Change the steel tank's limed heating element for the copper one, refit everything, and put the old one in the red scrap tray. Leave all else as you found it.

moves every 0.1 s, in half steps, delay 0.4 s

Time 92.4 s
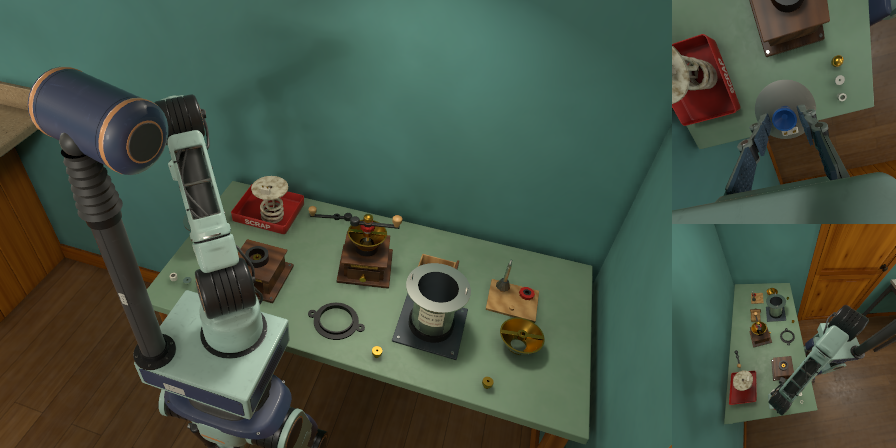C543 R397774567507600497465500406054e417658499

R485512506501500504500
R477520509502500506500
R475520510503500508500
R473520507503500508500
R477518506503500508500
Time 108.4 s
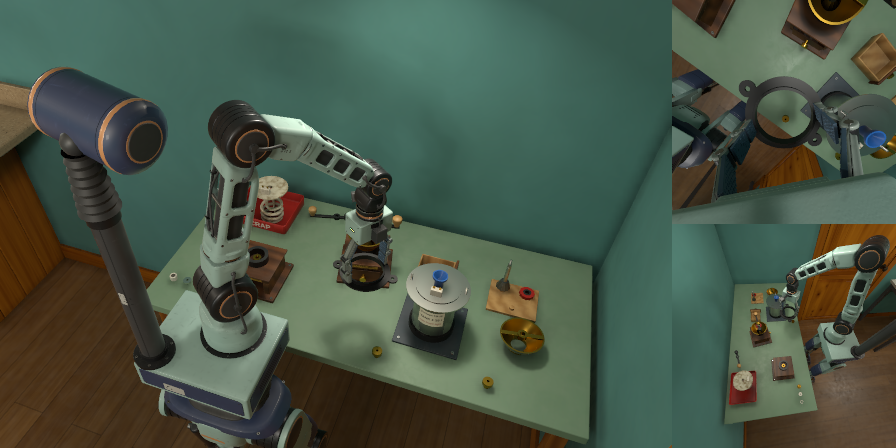C543 R519755486500600500583500556098e458635451

R606504515
R599516518
R575534516
R550546511e544536525
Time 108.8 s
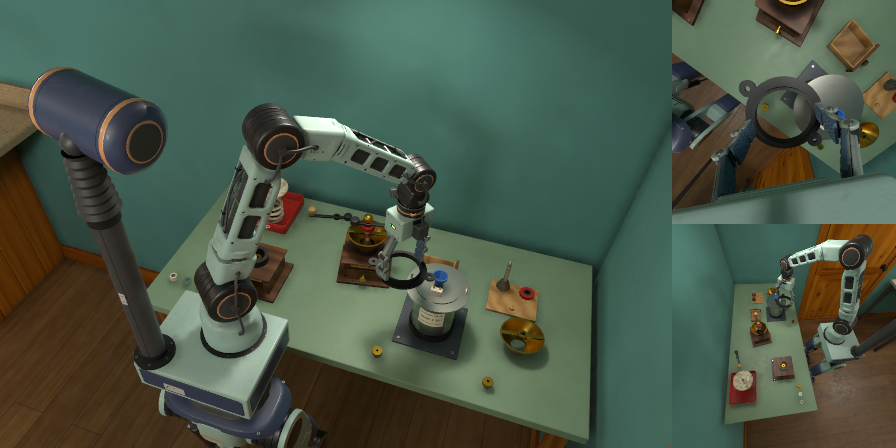C543 R545751484499600500583501556098e476642457

R523546505
R505538504
R498522501
hold
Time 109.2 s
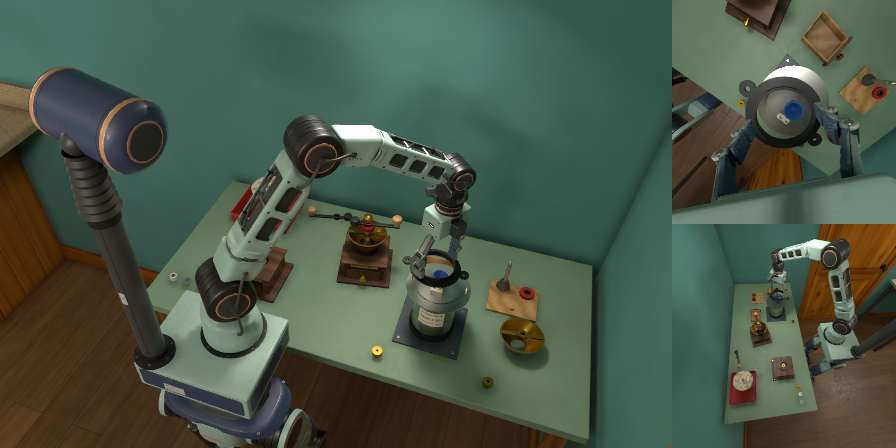C543 R564756488499600500583501556098e490651463

R500500500
hold
hold
hold
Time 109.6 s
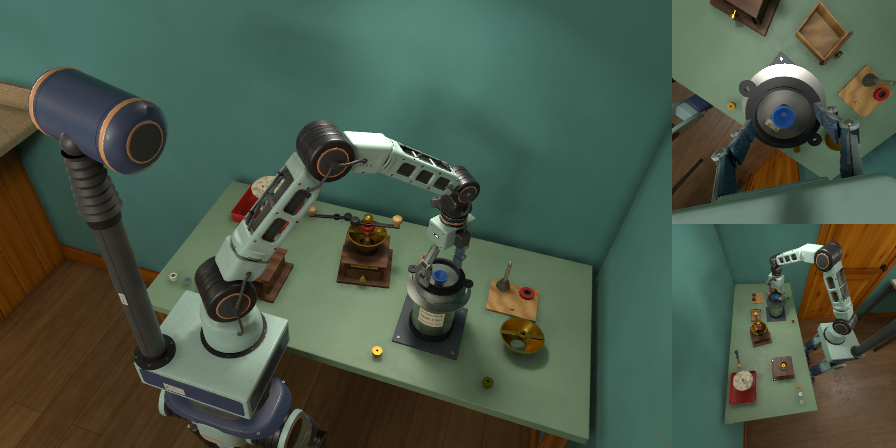C543 R566762488500600500583500556098e492653464

hold
R500502500
R499506498
R499508498
R500508497
R502508499
R500510500
R500510500
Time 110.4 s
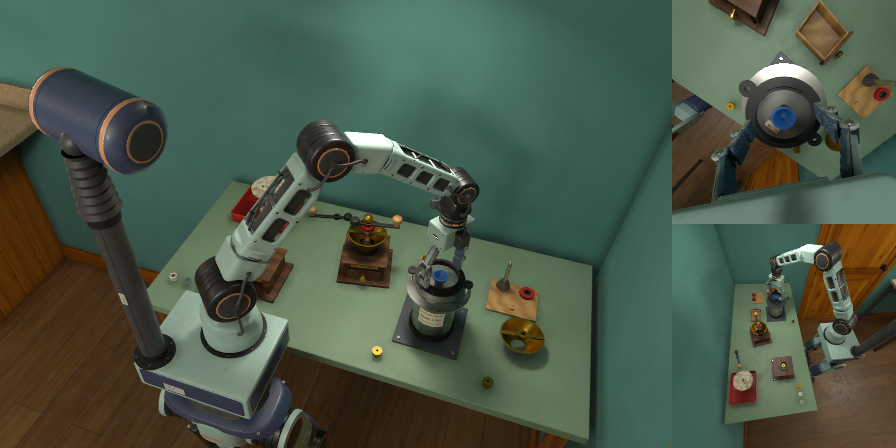C543 R566763488500600500583500556098e492653464

R500510500
R499510498
R499510498
R500510500
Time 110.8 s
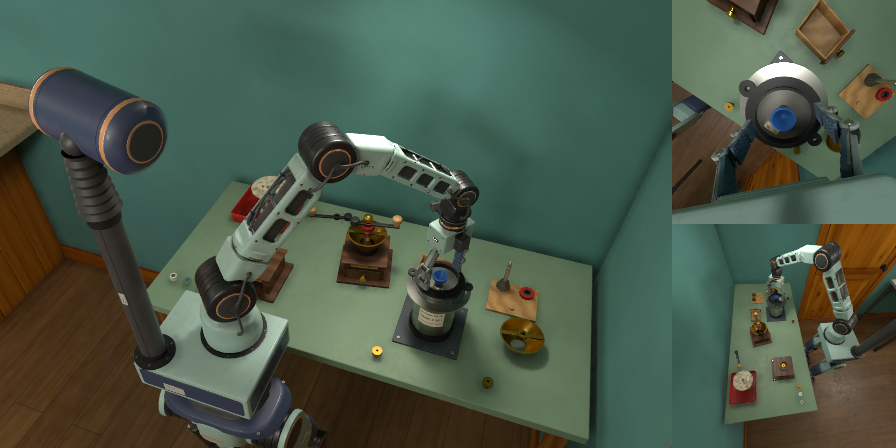C543 R566766488500600500583500556098e493654464

R500510500
R500510500
R500510500
R500510500
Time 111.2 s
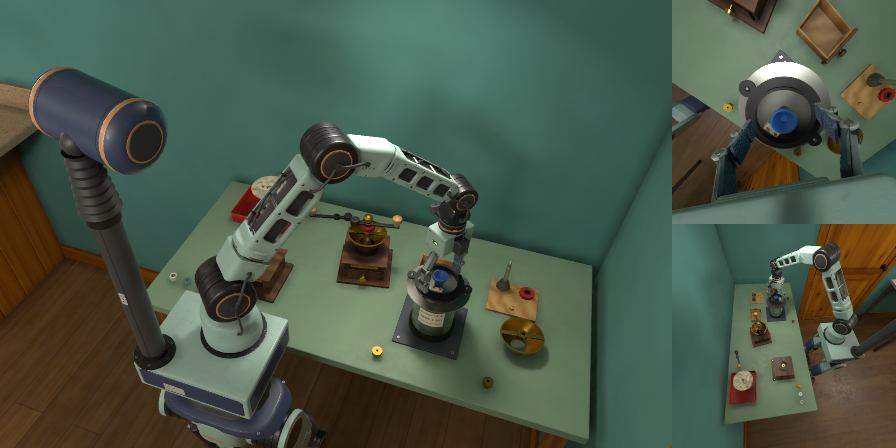C543 R566767488500600500583500556098e494654464

R500508500
R500506500
hold
hold
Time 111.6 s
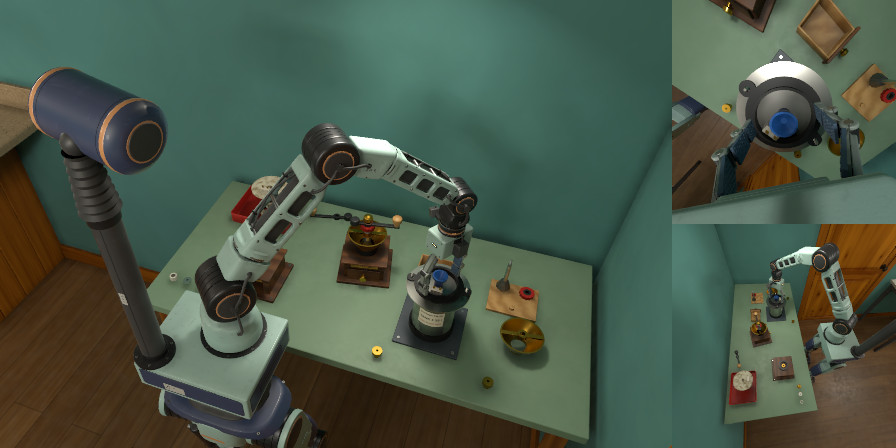C543 R566770488500600500583500556098e494655465

R500500500
hold
hold
hold
R500500500500500500514
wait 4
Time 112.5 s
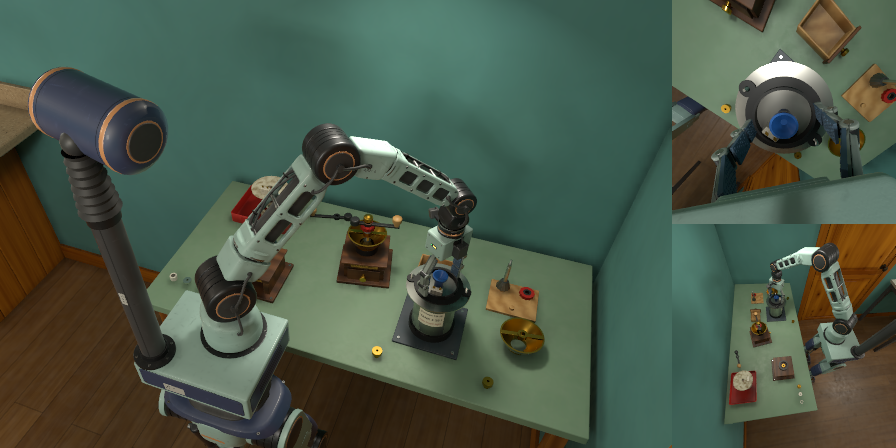C543 R566771488500600500583500556098e495655465

hold
R500492500
R500468500
R505444494500502500490
R518430473500506500500
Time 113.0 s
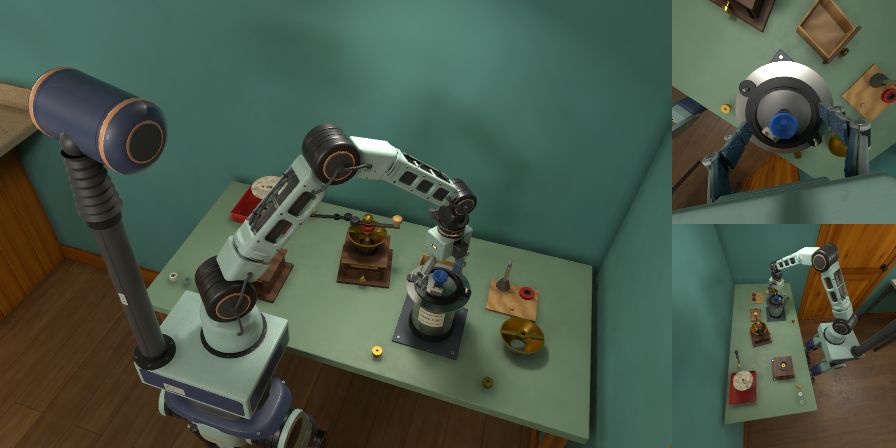C543 R566771488500600500583500556112e495655465

R530438449500512500481
R546460426500514500500
R555486412501516502482
R560504404501516502500
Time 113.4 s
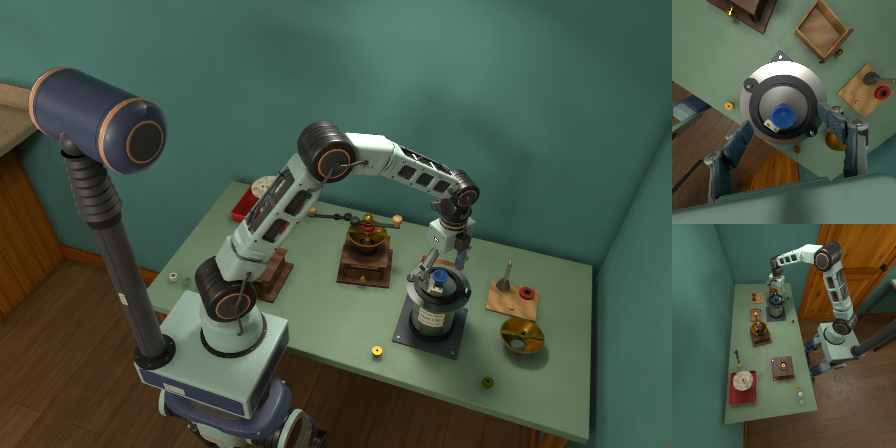C543 R566762487500600500583500555105e493653464

R558514405500516500482
R555526412499516498500
R552542417499516498482
R546560426500516500500
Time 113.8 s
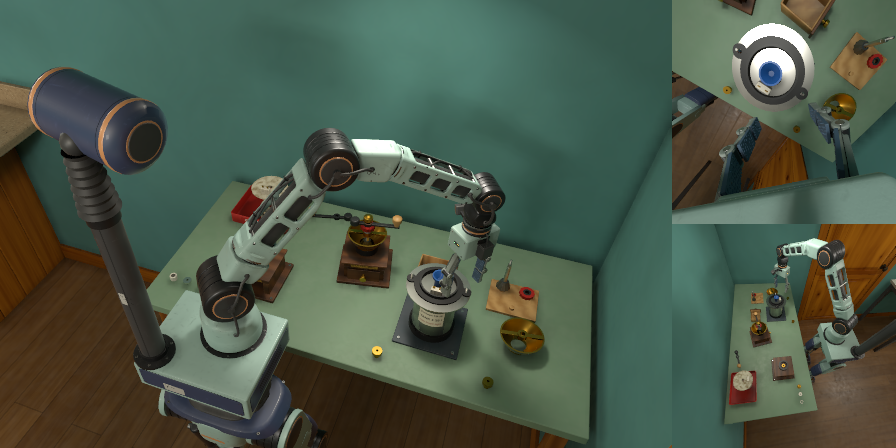C543 R576755470500600500589500546079e495653458

R537576435500516500483
R529592450499516498500
R522600465499516498500
R514606478499516498500
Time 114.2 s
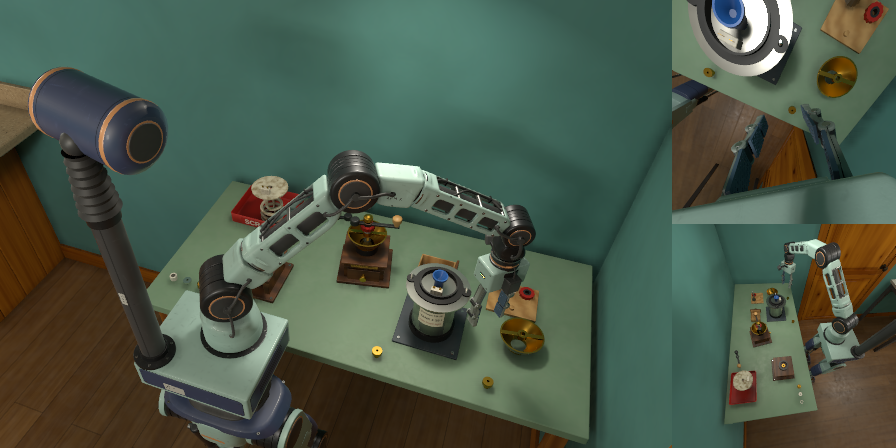C543 R589764449499600500594500533055e508664450

R508600487499514498500
R503582493499512498500
R502558496499510498500
R500528500
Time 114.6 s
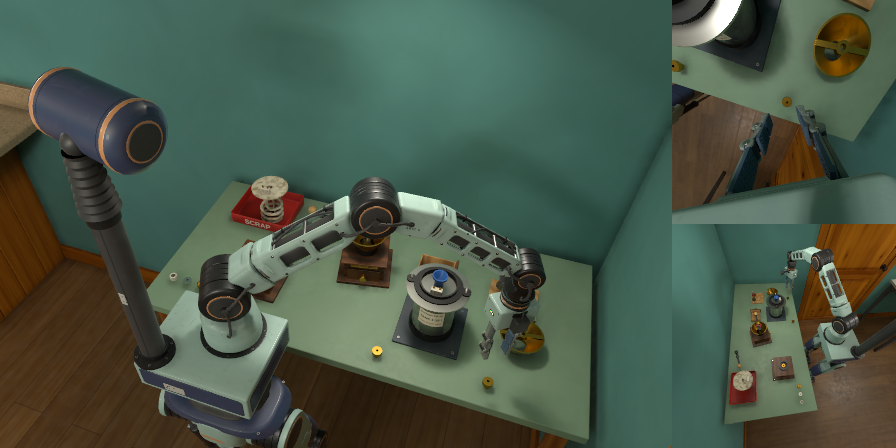C543 R594785441499600500598501522044e517676447

hold
hold
hold
hold
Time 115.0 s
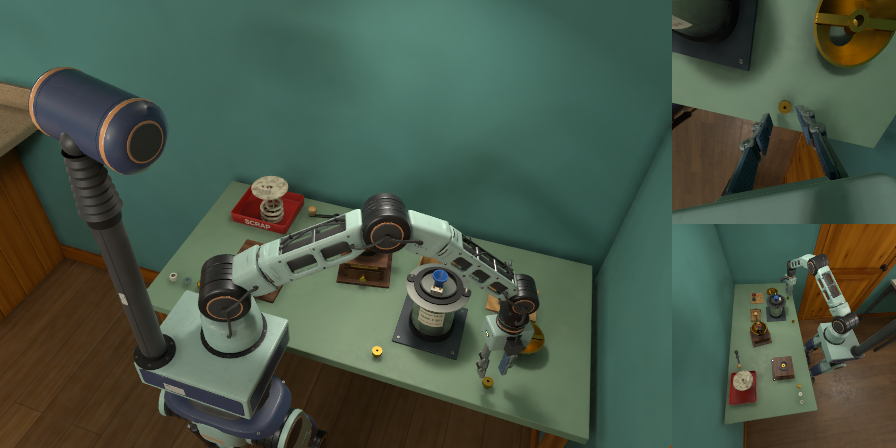C543 R595798440499600500599501515044e521683447

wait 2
R502518499
R503536500
R503544500
R501542502
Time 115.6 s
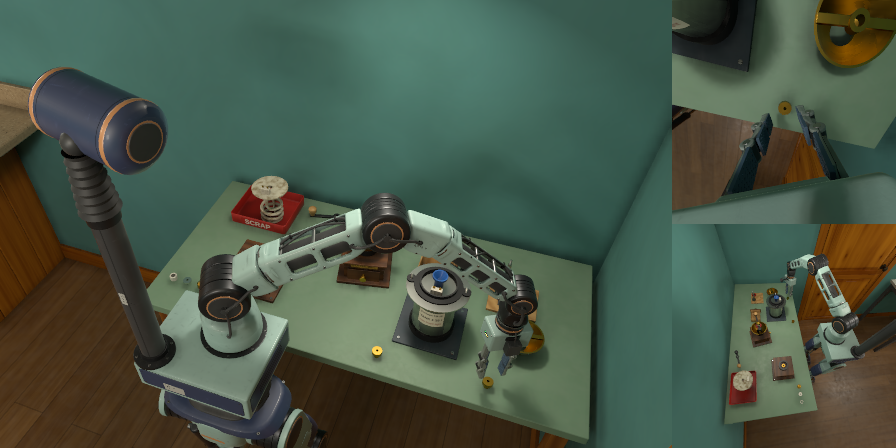C543 R595798440500600500599500515044e521683447

R500536500
R500530500
R500516500
hold
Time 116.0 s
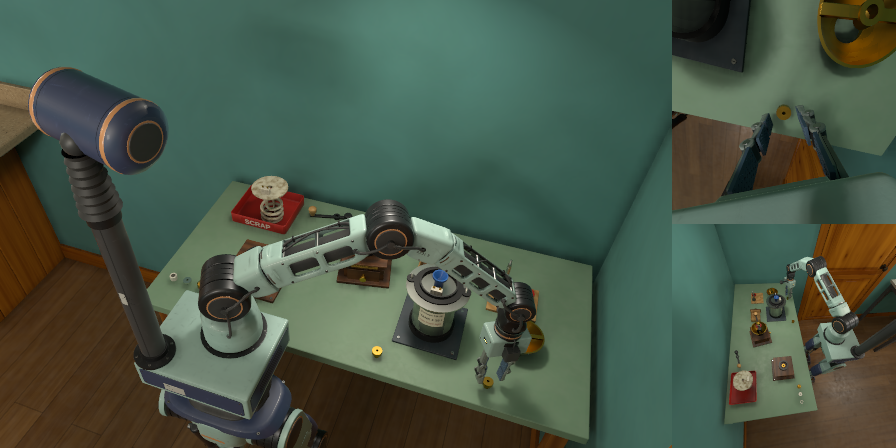C543 R595806440500600500599500515044e523688447

R500500500
R500500500500500500474
hold
hold
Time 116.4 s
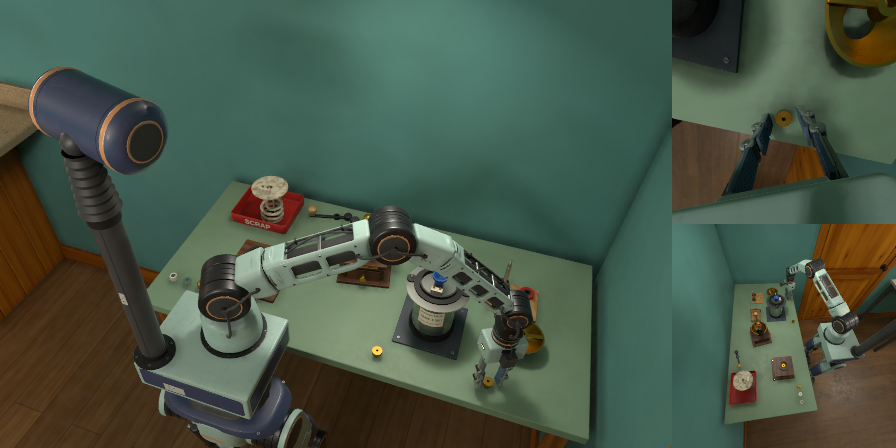C543 R595811440500600500599500515044e524691446

hold
hold
hold
R500500500502500499493
hold
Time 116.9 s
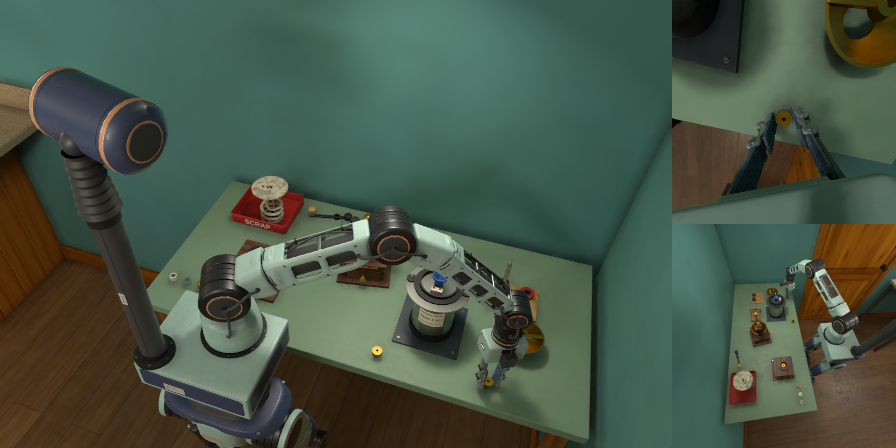C543 R595811440500600500599500515025e524691446

R500500500500500500500
hold
hold
hold
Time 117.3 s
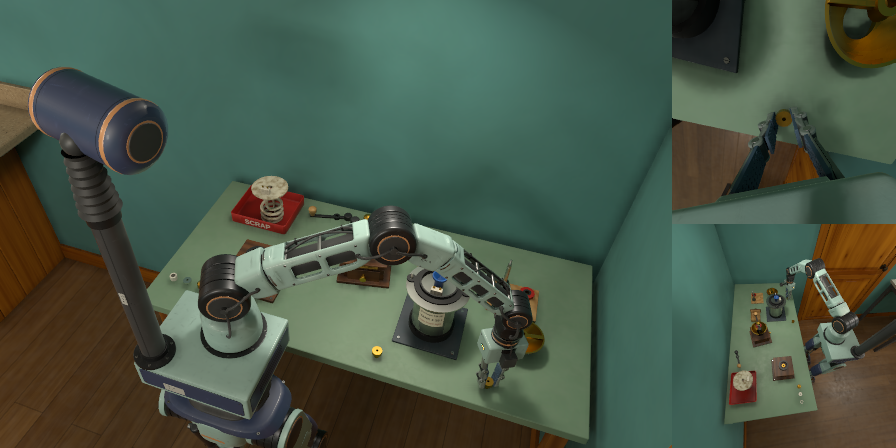C543 R595811440500600500599500515024e524691446

hold
R500478500e494486509
R501452502
R502426506
R500412510
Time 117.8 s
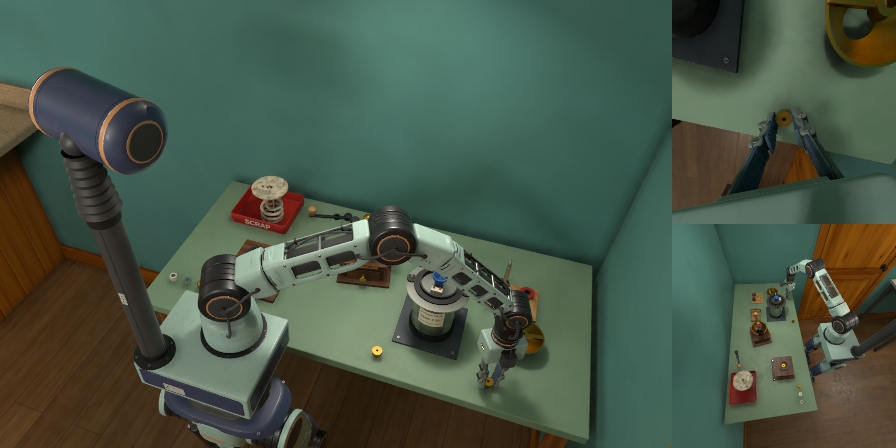C543 R595811440500600500599500515024e524691446

R501404519
R501402529
R500408539
R501410546
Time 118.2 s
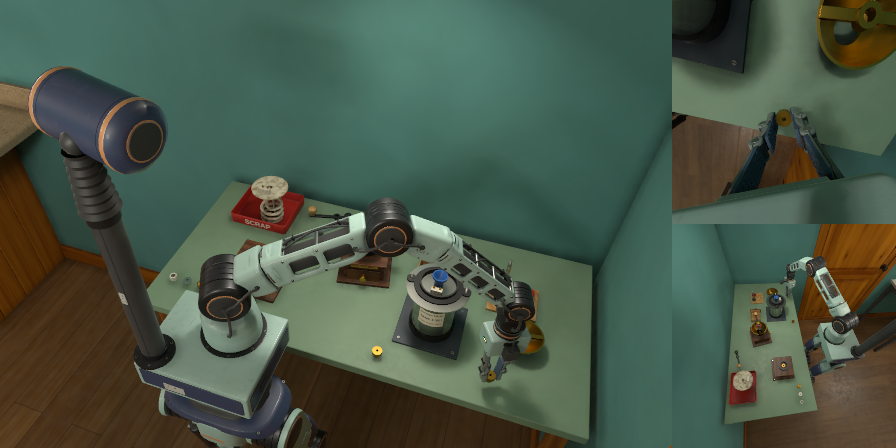C543 R596799441500600500599500515024e520682448

R496416554500498500500
R494420561
R487426565
R482428569
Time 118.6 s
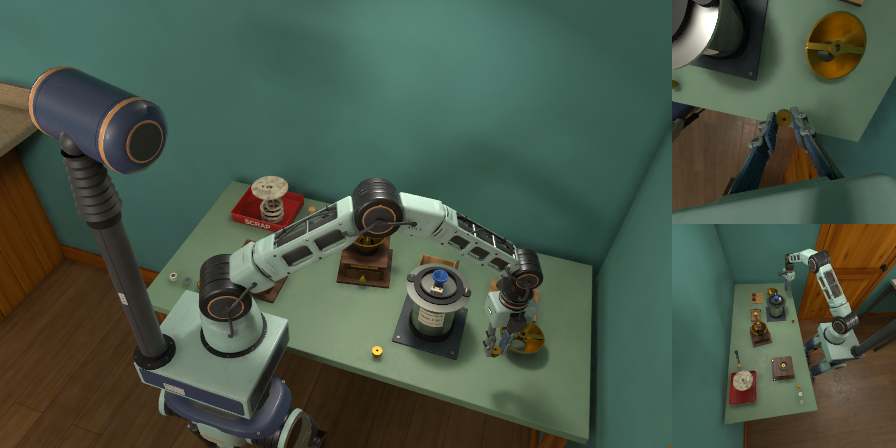C543 R595781446500600500599500515024e516675450

R475434572
R469440574
R460458575
R456480570
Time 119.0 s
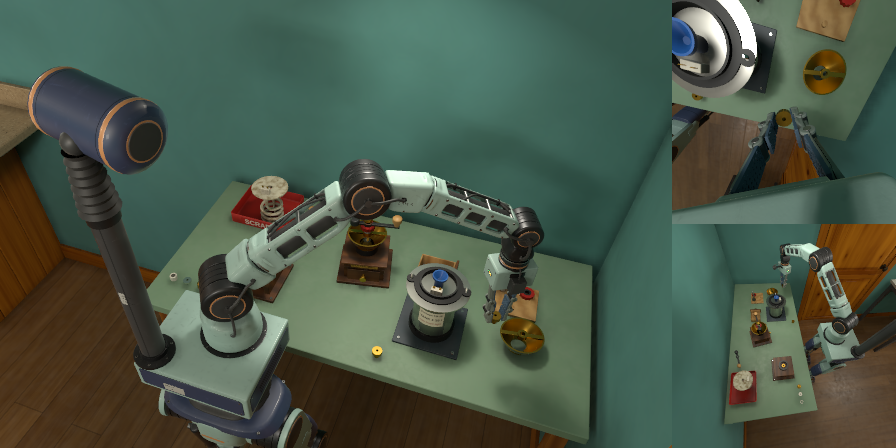C543 R594763459501600500599499516024e510668455

R469510546
R486528522
R496526505
hold
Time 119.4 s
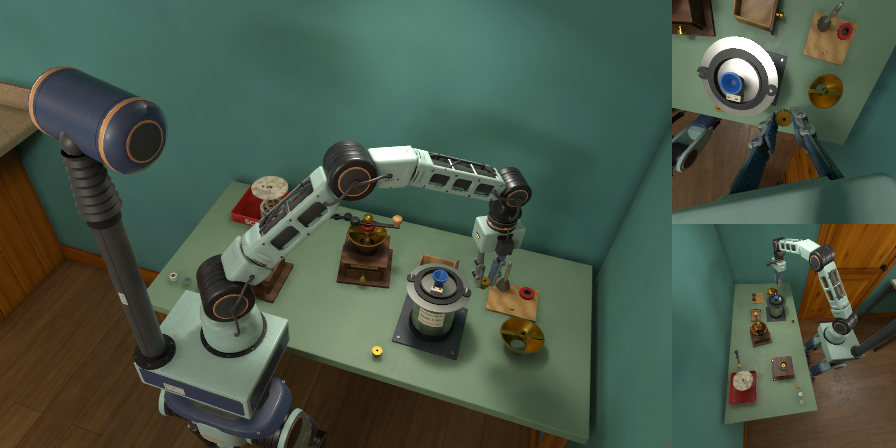C543 R586750477501600500599499516024e501660463

hold
hold
hold
hold
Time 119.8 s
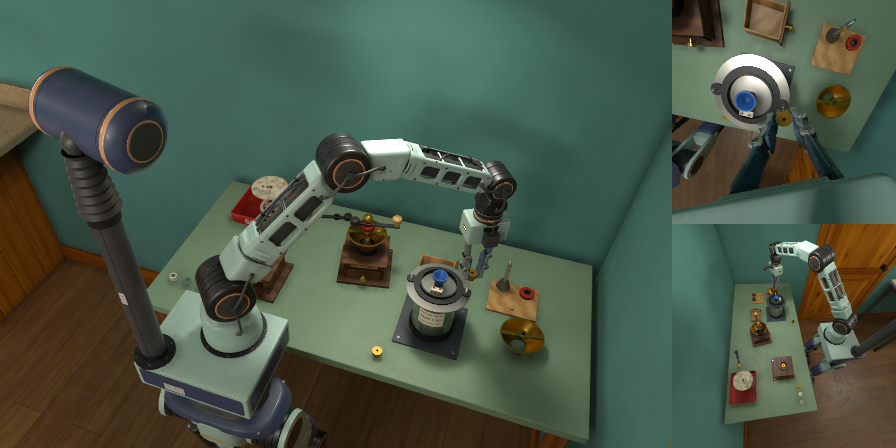C543 R583755482500600500599500516024e500660464

hold
R500502500
R500506500
R500510500
R500510500
R500510500
R500510500
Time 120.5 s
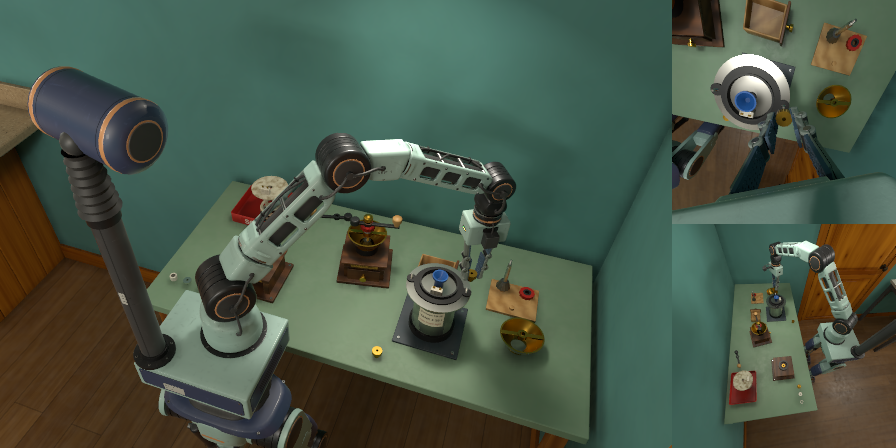C543 R583754482501600500599499516024e500660464

R500510500
R500510500
R499510498
R499510498
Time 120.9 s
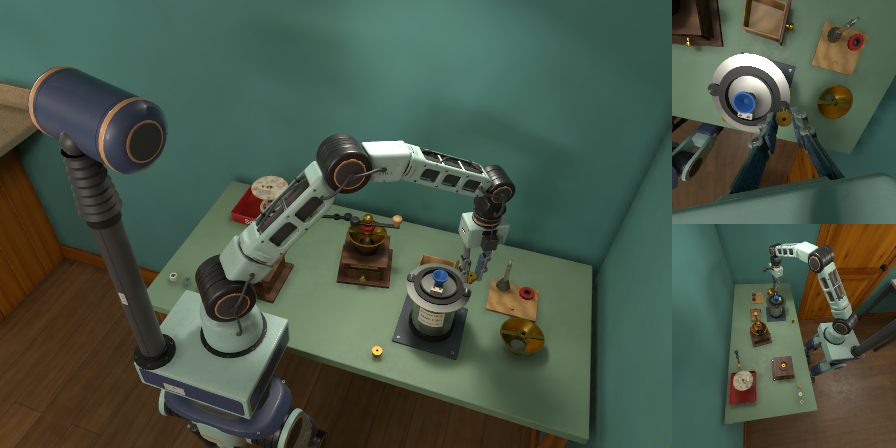C543 R583757482501600500599499516024e501660464

R500510500
R500510500
R500510500
R500510500
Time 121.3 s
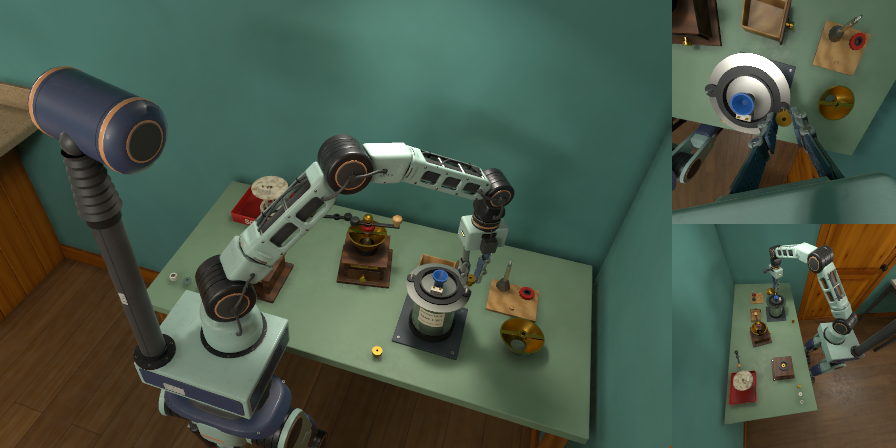C543 R583759482500600500599499516024e501661464

R500510500
R500510500
R500510500
R500514500
